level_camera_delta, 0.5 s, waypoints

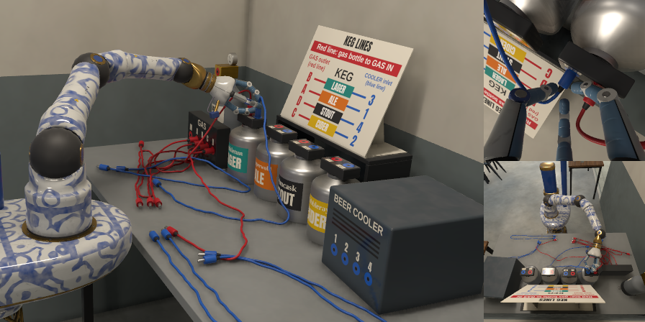R 71 471 1868, 91 39 16, -21 9 97, 24, tips 0 -20 146, 18 10 147, -16 9 146. Base. Camera 1478, 2 33 94, 100 -6 0

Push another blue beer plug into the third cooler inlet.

R370436460528507530498t500500500i499500500m499500500 B500500500
